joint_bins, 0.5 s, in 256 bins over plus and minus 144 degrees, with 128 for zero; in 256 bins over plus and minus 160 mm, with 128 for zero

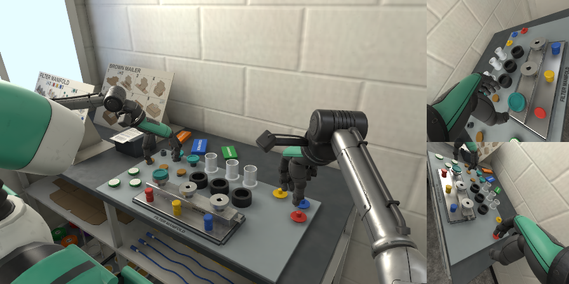R joints 132 74 -103 108 109 -68 -7, 492 -259 186, 1 0 -100, 75 66 0, 34, tips 15 22 124, 24 71 126, 6 72 125, -10 40 66, -22 39 60. L joints 118 61 -99 110 94 -58 13, 522 158 117, 0 0 -100, -79 62 0, 58, tips 15 -10 125, 21 -83 126, 4 -83 126, -12 -83 122, -27 -86 109. Torso joints 219. Base. Camera -7 -434 564, 71 54 -45, 59 -81 -2

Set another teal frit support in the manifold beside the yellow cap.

128 128 128 128 128 128 128 90 128 128 128 128 128 128 128 128 128 128 128 128 128 128 128 122 119 128 102 137 129 108 153 128 128 128 128 128 128 128 128 128 128 128 128 128 128 128 129 128 128 128
